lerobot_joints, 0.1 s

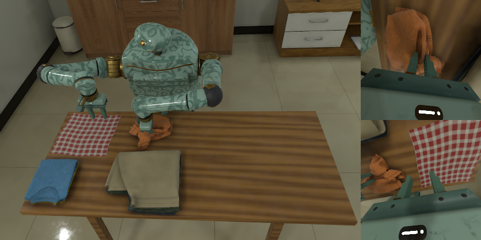R joints 137 63 -91 125 161 -127 111, 435 -264 921, -5 1 -100, -1 -100 -1, 45. L joints 123 6 -97 98 -94 100 -33, 428 -40 824, -27 0 -96, 96 -2 -27, 17. Torso joints 117. Base. Camera 1371 228 1827, -70 -9 -70, -6 100 -7
{"right_j1.pos": 137.2, "right_j2.pos": 63.2, "right_j3.pos": -91.3, "right_j4.pos": 125.4, "right_j5.pos": 160.6, "right_j6.pos": -127.2, "right_j7.pos": 110.8, "right_grip.pos": 41, "left_j1.pos": 123.4, "left_j2.pos": 6.2, "left_j3.pos": -96.9, "left_j4.pos": 98.0, "left_j5.pos": -94.0, "left_j6.pos": 100.2, "left_j7.pos": -33.3, "left_grip.pos": 16, "t1.pos": 117.2, "forward.pos": 0.0, "left.pos": 0.0, "turn_left.pos": 0.0}

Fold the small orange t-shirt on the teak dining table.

{"right_j1.pos": 137.2, "right_j2.pos": 63.2, "right_j3.pos": -91.3, "right_j4.pos": 125.4, "right_j5.pos": 160.6, "right_j6.pos": -127.2, "right_j7.pos": 110.8, "right_grip.pos": 41, "left_j1.pos": 123.5, "left_j2.pos": 6.1, "left_j3.pos": -96.9, "left_j4.pos": 97.7, "left_j5.pos": -93.9, "left_j6.pos": 100.3, "left_j7.pos": -33.5, "left_grip.pos": 9, "t1.pos": 117.2, "forward.pos": 0.0, "left.pos": 0.0, "turn_left.pos": 0.0}
